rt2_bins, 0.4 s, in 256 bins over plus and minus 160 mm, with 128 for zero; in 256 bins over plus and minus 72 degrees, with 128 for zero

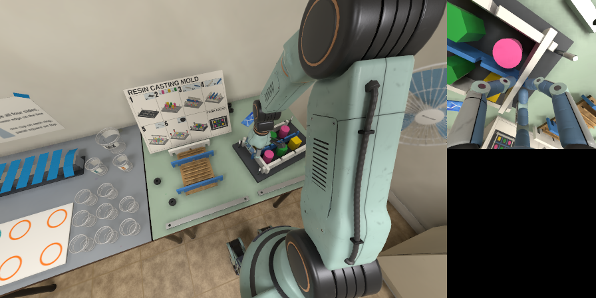R 374 -82 872, 0 -3 -100, -15 99 -3, 16, tips 0 -19 146, 11 9 144, -10 10 144. Base. Camera 38 187 1515, 51 -18 -84, -33 -94 0

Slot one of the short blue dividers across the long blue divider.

0 128 128 128 128 128 128 214 128 128 128 131 128 129 126 128 129 128 128 128
